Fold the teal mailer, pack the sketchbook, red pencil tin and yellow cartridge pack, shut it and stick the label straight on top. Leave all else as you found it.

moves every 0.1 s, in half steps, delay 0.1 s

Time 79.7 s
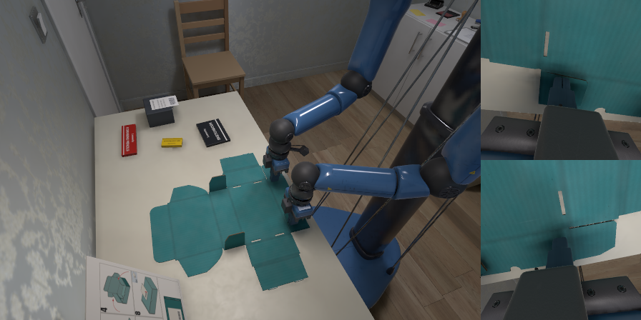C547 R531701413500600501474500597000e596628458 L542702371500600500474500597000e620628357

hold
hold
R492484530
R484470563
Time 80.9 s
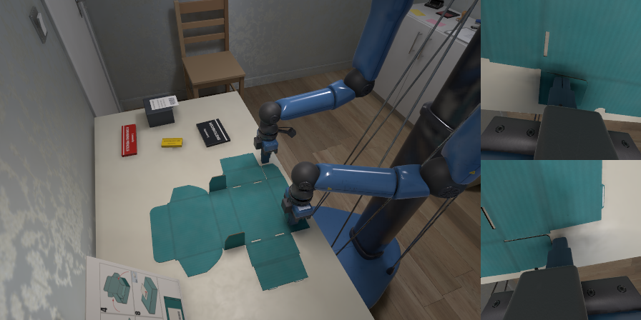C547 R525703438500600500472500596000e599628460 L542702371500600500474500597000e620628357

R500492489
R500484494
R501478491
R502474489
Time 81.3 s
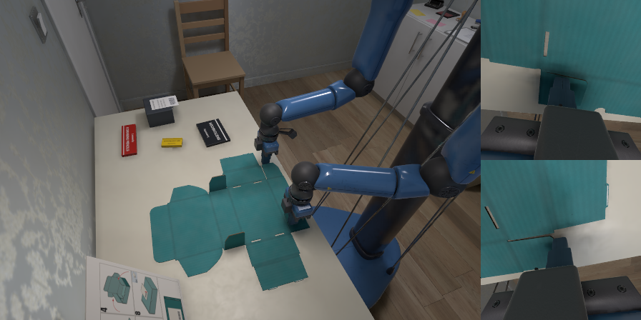C547 R525702436500600501473499596000e599628460 L542702371500600500474500597000e620628357

R504464482
R507458470
R513458451
R519466432
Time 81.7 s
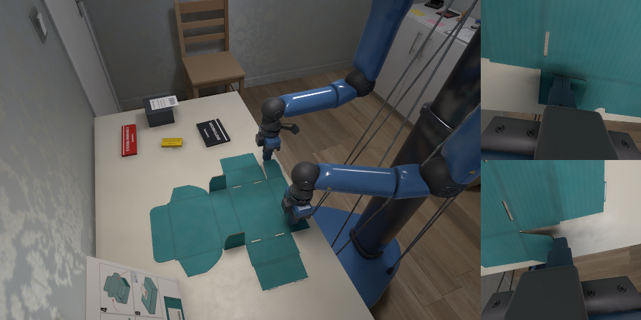C547 R526694433500600501473499596000e600628461 L542702371500600500474500597000e620628357

R522494418
R520522419
R514546438
R509560459
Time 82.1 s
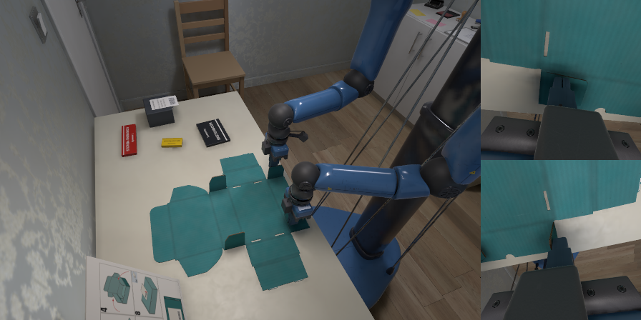C547 R530691418500600501472499596000e598628459 L542702371500600500474500597000e620628357

R505554479
R502536493
R499518498
R497508499
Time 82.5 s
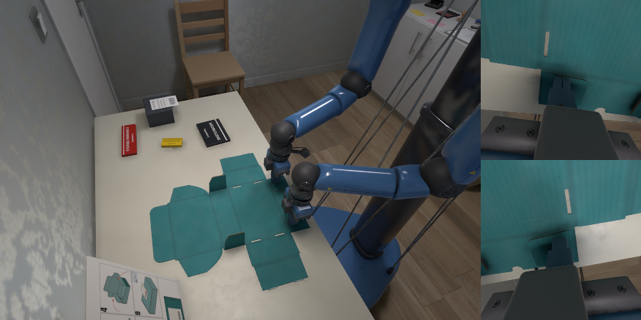C547 R532702412500600501472499596000e596628457 L542702371500600500474500597000e620628357

hold
hold
R495486527 L507490466
R496466556 L509468435499500498509
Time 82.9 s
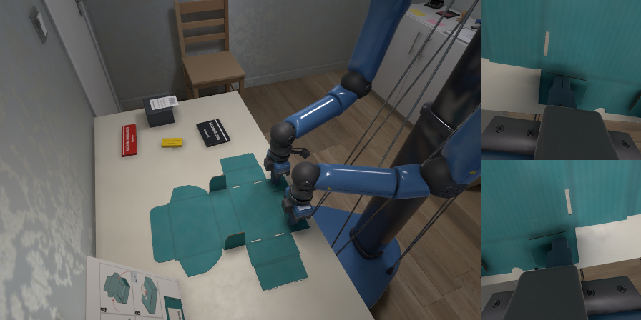C547 R532702412500600500472500596000e595628457 L542702371499600500474500597000e620628357

R507468569 L481464428
R524482570 L451476437500500500540
R547494551 L425488467500498500540
R565502522 L413494505498498501540
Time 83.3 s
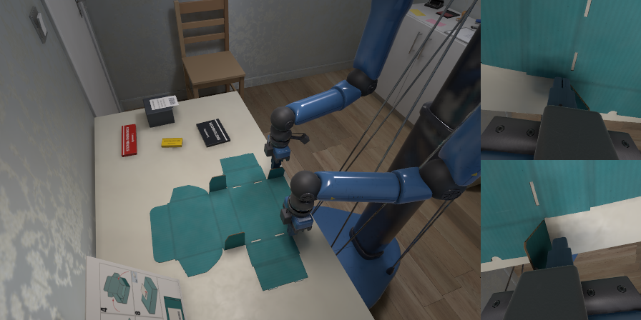C547 R534696425500600500472500596000e604628463 L538696357500600501474499597005e617628356

R556510485 L421498540498498501540
R536512458 L436502567500498500540
R518508466 L454504582500500500536
L467506588
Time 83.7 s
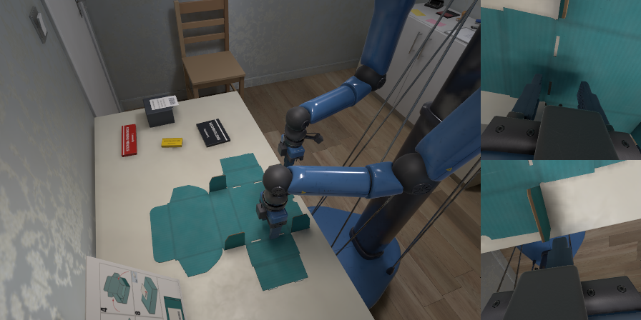C547 R545698424500600500472500596000e611627468 L521696364501600500473500596063e600624358

L477518586
R500500500 L480530577
L489530546
L494524515
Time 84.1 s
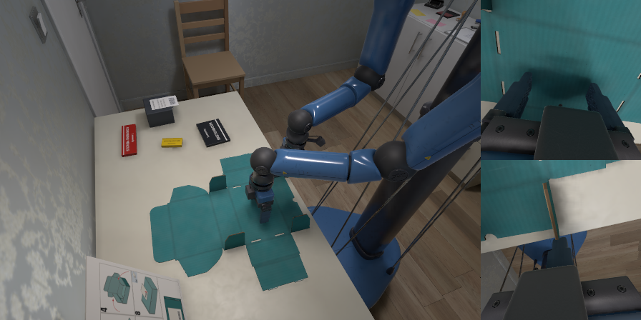C547 R546698422500600500472500596000e610628468 L515700384500600500473501596085e589620366

L499520498
R499500498 L501516497
R492498496 L503520497
R481494494 L503522497
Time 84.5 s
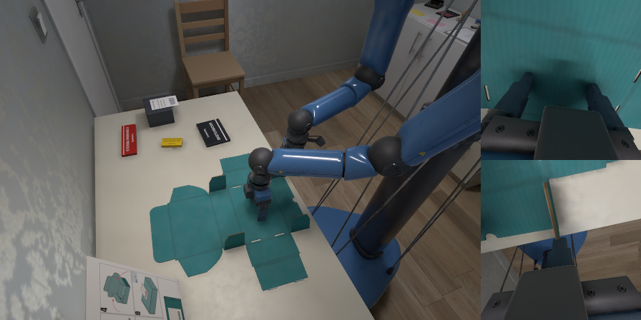C547 R546698422500600500472500596000e610627468 L514703385500600500473500596084e588619366

R475482494 L503524497
R472468493
R469462490
R459460487
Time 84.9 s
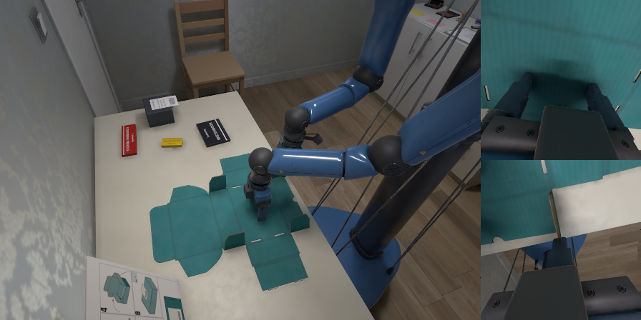C547 R543694421500600500472500596000e607628466 L514703385500600500473500596084e587619366

R446466485
R433472479
R424486476
R419502475
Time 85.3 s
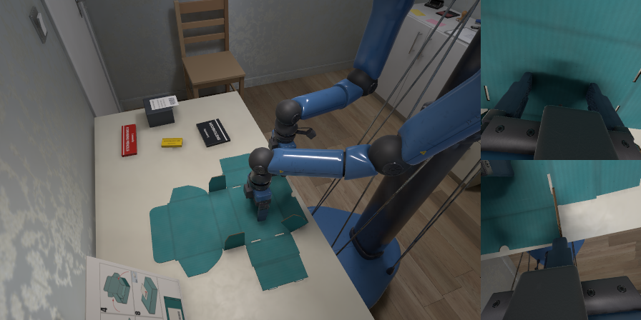C547 R534686418501600500472500596000e600628460 L514703385499600500473500596084e587619366

R422524476
R427532479
R436500486500500500500
R437464488499500503500
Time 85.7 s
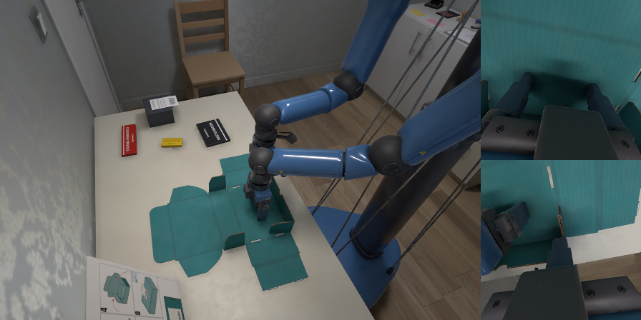C547 R518687413500600500472500596000e586627452 L514703385500600500473500596084e587619366

R419468481498500507500
R407488475497500510500
R401498471497500510500
R401500471497500510500
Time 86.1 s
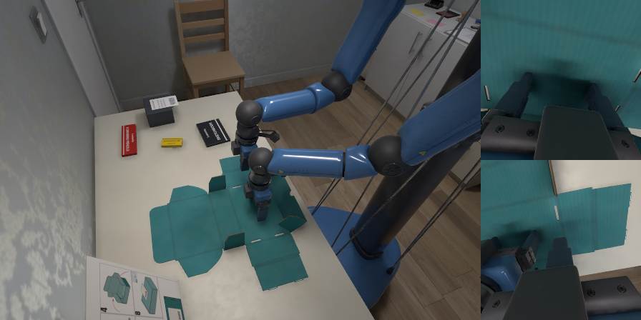C547 R501682409496600499472500596000e574623447 L514703385500600500473500596084e587619366

R402502473497500510500
R402504473497500510500
R404510472497500510500
R413522475497500510500
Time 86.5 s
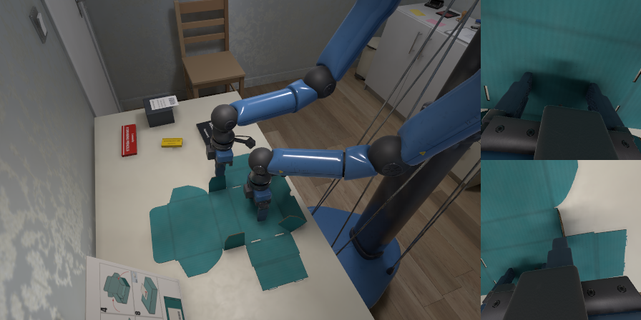C547 R478682403489599497472500596000e553612438 L514703385500600500473500596084e587619366

R446548485
R479572495
R496562499
R498528501
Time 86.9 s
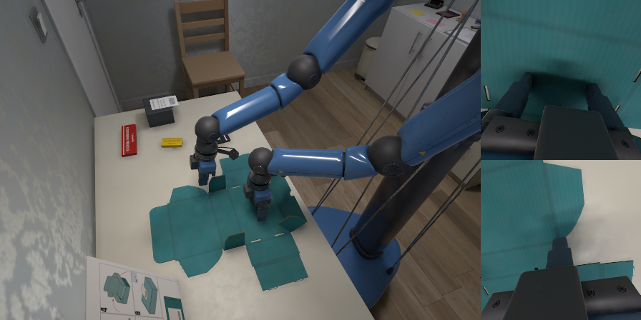C547 R469691400486599496472500596000e543604434 L514703385500600500473500596084e587619366

R497508499
hold
hold
R501504502
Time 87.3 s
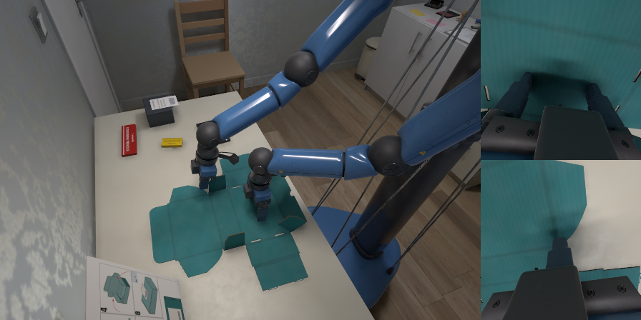C547 R469694400485599496472500596000e542602433 L514703385500600500473500596084e587619366

R506502506
R509492507499500503500
R513482506498500507500
R519476506498500507500
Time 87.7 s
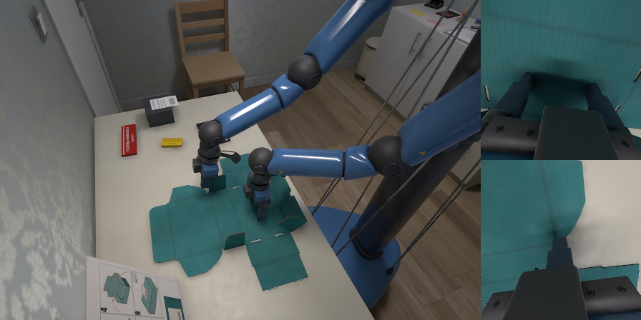C547 R470693401484599495472500596000e547607435 L514703385500600500473500596084e587619366

R525472506499500509500
R537478508497500510500
R546484511497500510500
R551494514497500510500
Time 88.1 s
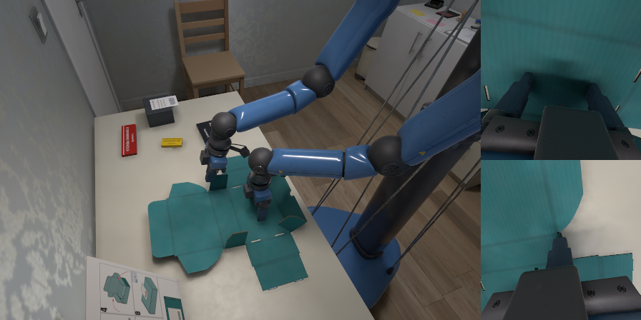C547 R476685402474596492472500596000e564619443 L514703385500600500473500596084e587619366

R554504515499500509500
R554516515498500507500
R552526516496500508500
R547534513498500507500 L505504496498500505500
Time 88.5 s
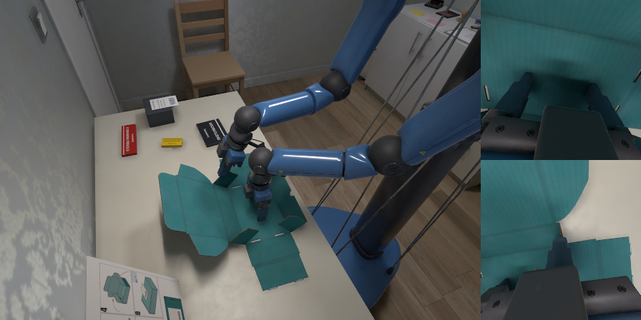C547 R486682405465593490472500596000e576624448 L514703385500600500473500596084e587619366

R537540510498500505500 L511470494494500515500
R529540509497500503500 L513438489493500523483
R517534505 L521424476492500530500
L531424462491500535466
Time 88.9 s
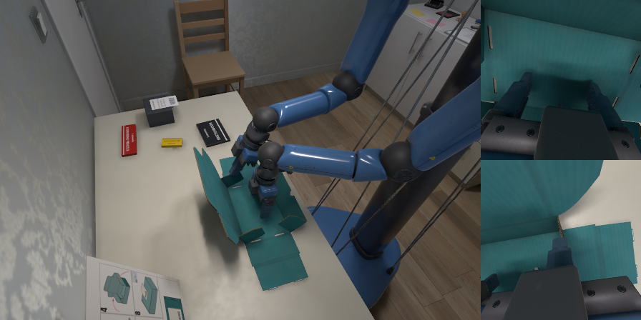C547 R495685407459590488472500596000e588627454 L517696384489599497473500596085e598624364

L534428452490500537500
L533438444488500538500
L528460433487498543500
L519486426484498546500
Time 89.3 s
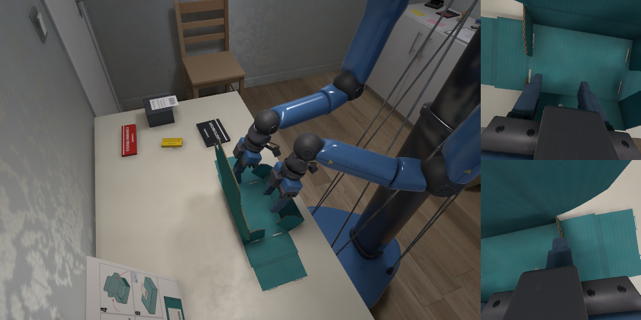C547 R495687407459591488472500596000e588627454 L524680374462592490473500596051e622628357

L512514430485500548500
L504538444486500545500
L495566466488500538500
L487574486491500529500
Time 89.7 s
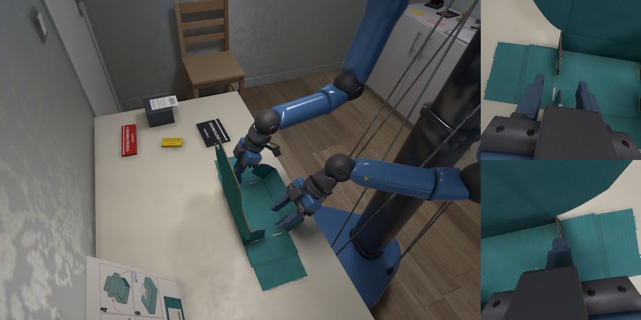C547 R496687407459591488472500596000e588627454 L527682360434573481472500596051e642627352

L481550494
L475522494500502500500
L470514492503500490500
L467518490505500483479
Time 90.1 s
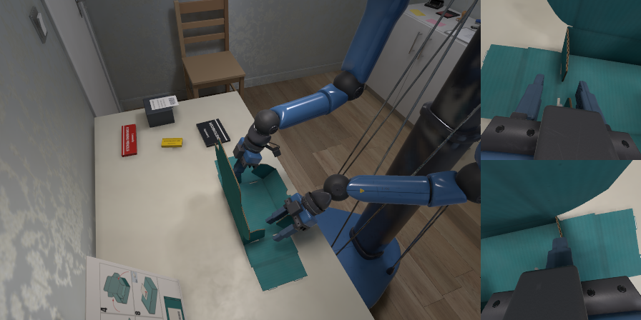C547 R496687407459591488472500596000e588627454 L523693358426564479472500596051e639627353

L466526488506500481500
L466532487504500482500
L466540487502500487500
L471540489500498494490
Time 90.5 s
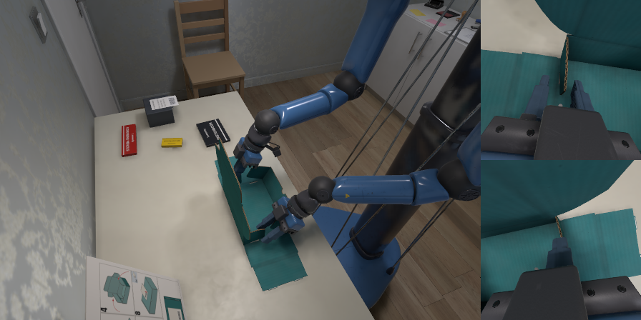C547 R496687407459591488472500596000e588627454 L514697355435574482473500596030e625628356

L487528492498498501500
L498516494496498508478
hold
hold
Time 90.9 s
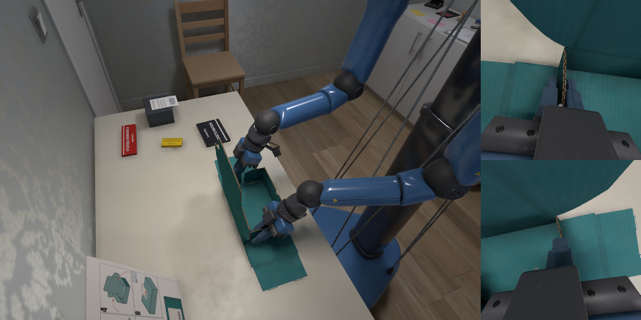C547 R496687407459591488472500596000e588627454 L510699354436575483473499596010e622628356

hold
hold
hold
R497494497
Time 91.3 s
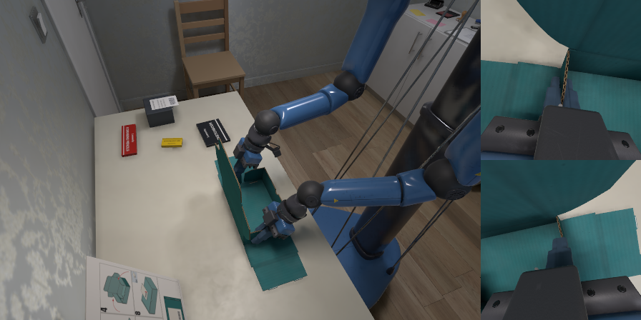C547 R496687407459591488472500596000e588627454 L510699354436575482472499596007e622628356

R498480501501500497524
R497474533503498490500
R495478570505496483500 L506514498
R491492590507496477500
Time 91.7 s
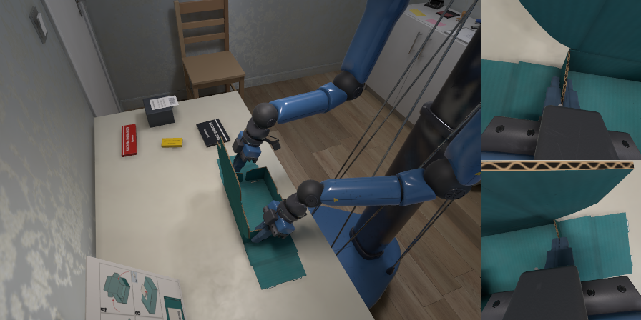C547 R496683412464593489471500596007e588627454 L510699355436575482473499596006e622628356

R487506596509496471500
R483518597509498471500
R480528594510498473500
R476536591510500475500
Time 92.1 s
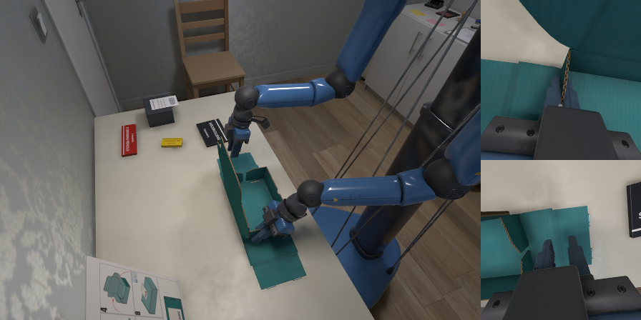C547 R492686436486599495469501595024e579626456 L510699355436575482473499596006e622628356

R474544583509500478500
R479562562507500483500
R486570539504500488500
R494546519
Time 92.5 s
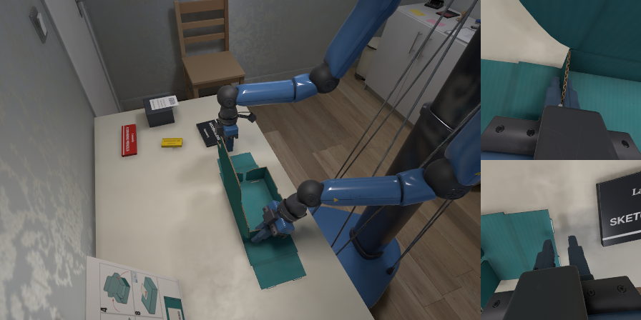C547 R488697449499600499469501595024e568623457 L510699355436575482473499596006e622628356

R498514505502500499500
hold
hold
hold
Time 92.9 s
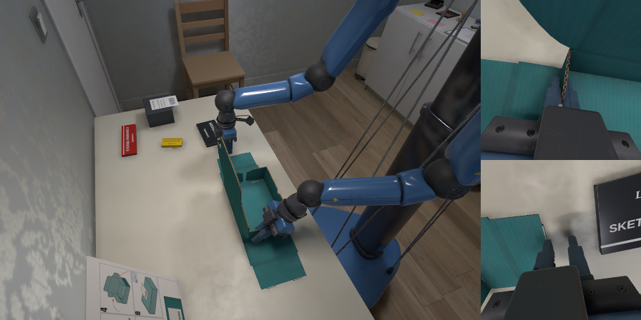C547 R488700451500600500469500595024e565621457 L510699355436575482473499596006e622628356

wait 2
R497502499
hold
R497500499
hold
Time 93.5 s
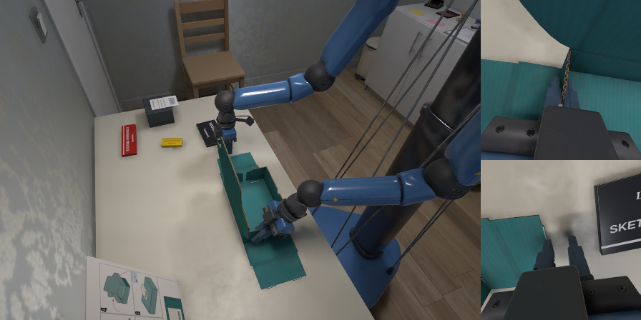C547 R488700450500600500469500595024e564621457 L510699355436575482473500596006e622628356

hold
R510512505500504500500
R518522509500506500500
R515518501
R507506491
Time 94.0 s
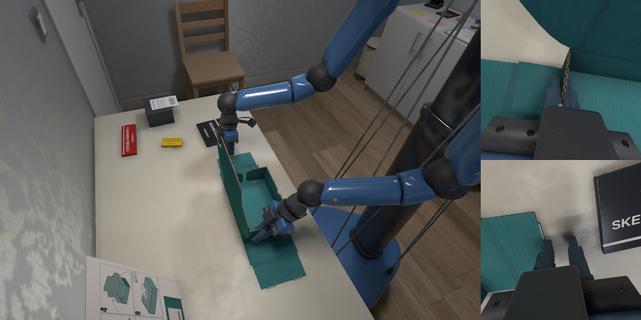C547 R490703451500600500471500596024e566622458 L510699355436575482473500596006e622628356

R501492491
R500484494
R501478491
R502474489
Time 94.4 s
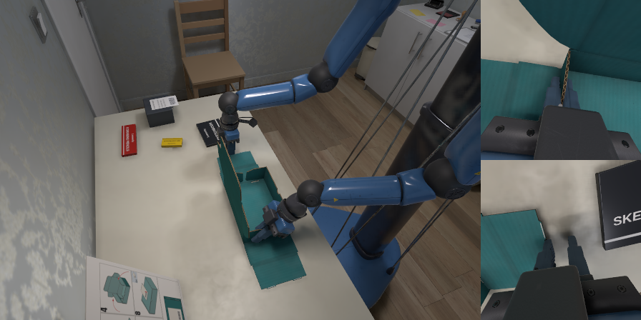C547 R491701450500600500471500596023e567622457 L510699355436575482473499596006e622628356

R503470484
R505468479497500499500
R507470472488500496500
R510476467477500493500
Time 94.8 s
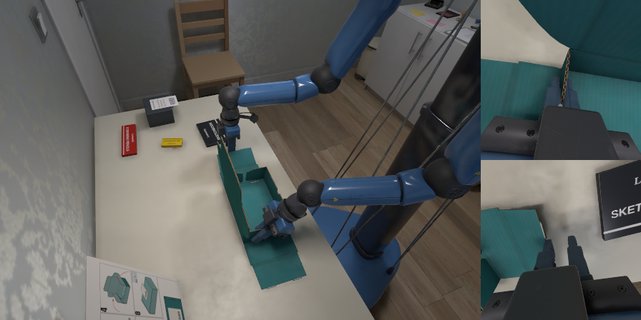C547 R491694448500600499471501596023e569623457 L510699355436575482472500596006e622628356

R512484462471500491500
R514494455469500490500
R517512445471500489500
R515530446478500491500
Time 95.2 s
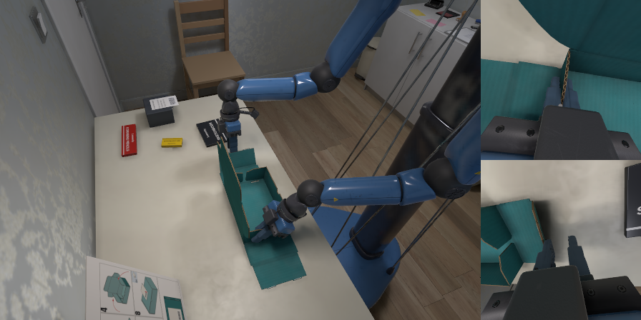C547 R494691438507597476472525593024e569623458 L510699355436575482472500596006e622628356

R508536468490500497500
R503544490503500503500
R499540504522500507500
R497530510536500511500
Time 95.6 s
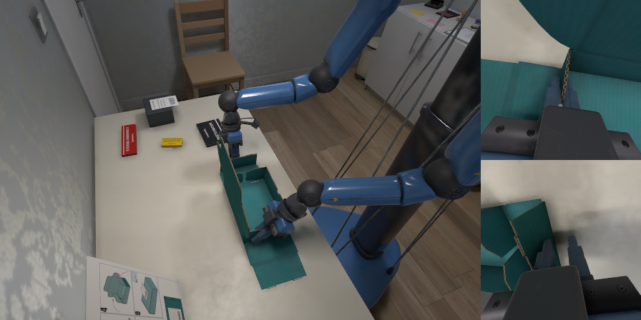C547 R495699435506598479472522593023e568623457 L510699355436575482472500596006e622628356

R498524507536500511500
R499520503529500509500
R499510496517500505500
R500502494507500502500
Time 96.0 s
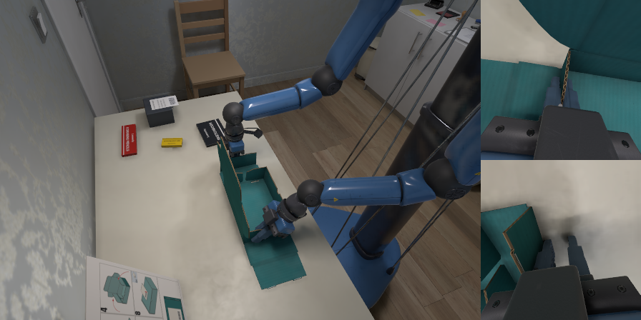C547 R495703436500600498471502596023e570623454 L510699355436575482472500596006e622628356

R500494494
R501488496500500500500
R500482494492500496500
R501480491483500495513
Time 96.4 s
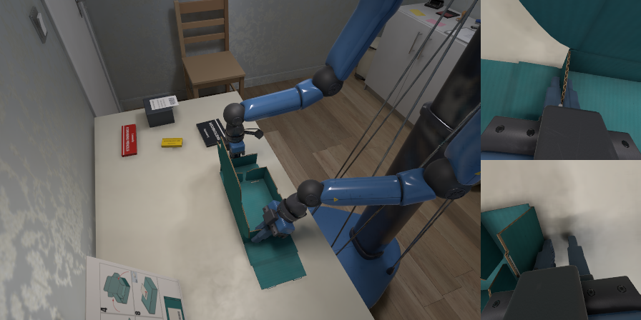C547 R495701435500600499471501596023e570623453 L510699355436575482472500596006e622628356

R502478487476500498500
R504474480469502502500
R507474472463504504500
R512480462460504501500
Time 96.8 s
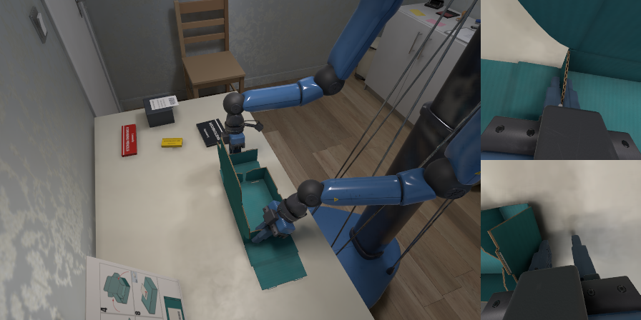C547 R496696433500598480472519594034e572624456 L510699354436575482472499596007e623628356

R514486455458504502500
R513488453460506506500
R511480458464508506500
R510474463468510507500
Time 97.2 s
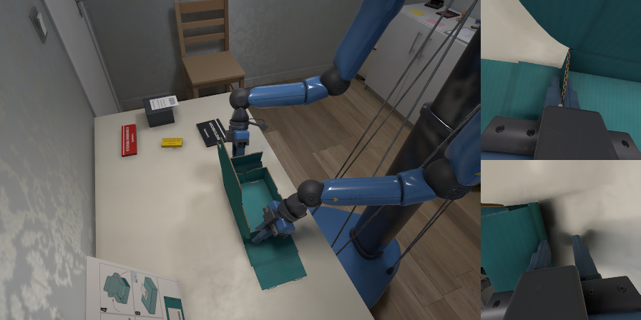C547 R499692424496588452474545585036e578626459 L510699354436575481472500596006e623628356

R505466466473508507500
R500462470479508507500
R498474469490508508500
R500492464500508511500
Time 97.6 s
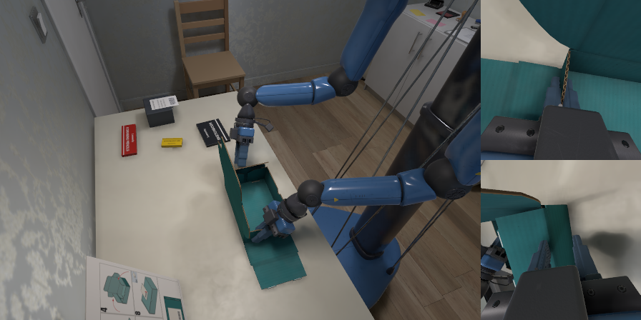C547 R500684417487578438477558578036e585627459 L510699355436575482472500596006e622628356

R503510459508508516500
R503520459515508520500
R501516472513506512500
hold
